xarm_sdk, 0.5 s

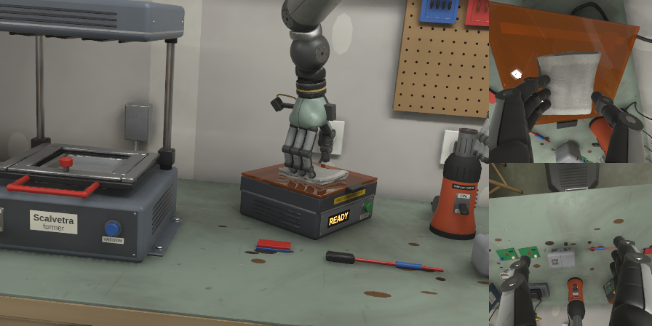R 401 -51 244, 0 0 -100, 0 100 0, 126, tips 0 -75 145, 23 74 147, 0 74 147, -23 74 147. L 730 253 125, 17 -13 -98, 79 -57 21, 65, tips 0 43 145, 23 -40 147, 0 -40 147, -23 -40 147. Camera -476 310 407, 97 7 -24, 9 -99 7
right.set_servo_cartesian([401.0, -50.8, 244.0, -180.0, -0.1, -180.0])
right.set_gripper_position(850)
right.move_thumb(0.0, -75.3, 145.1)
right.move_index(23.0, 73.6, 146.7)
right.move_middle(0.0, 73.6, 146.7)
right.move_ring(-23.0, 73.6, 146.7)
left.set_servo_cartesian([729.5, 252.7, 125.2, 167.7, 0.5, 53.9])
left.set_gripper_position(436)
left.move_thumb(0.0, 42.8, 145.1)
left.move_index(23.0, -39.7, 146.9)
left.move_middle(0.0, -39.6, 146.9)
left.move_ring(-23.0, -39.5, 147.0)

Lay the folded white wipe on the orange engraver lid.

right.set_servo_cartesian([401.3, -50.4, 243.8, -180.0, -0.1, -180.0])
left.set_servo_cartesian([729.6, 252.3, 136.4, 167.4, 0.6, 53.8])
left.set_gripper_position(438)
left.move_thumb(0.0, 42.4, 145.1)
left.move_index(23.0, -40.4, 146.8)
left.move_middle(0.0, -40.4, 146.1)
left.move_ring(-23.0, -40.1, 146.3)
